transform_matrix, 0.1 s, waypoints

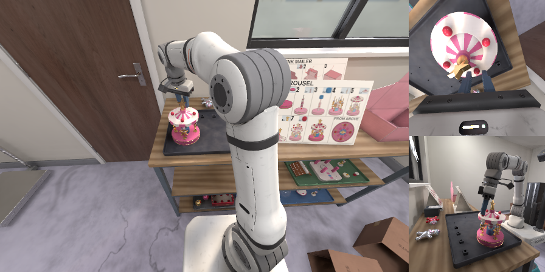R 576 224 166, 17 -9 -98, 44 90 0, 24. Base. Camera 6 147 518, 71 -3 -71, -4 -100 0
matrix: -0.880 0.442 0.173 0.576 0.433 0.897 -0.088 0.224 -0.194 -0.003 -0.981 0.166; gripper: 0.024
base: 0.000 0.000 0.000

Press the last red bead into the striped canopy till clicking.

matrix: -0.929 0.303 0.214 0.573 0.295 0.953 -0.069 0.223 -0.225 -0.001 -0.974 0.206; gripper: 0.028
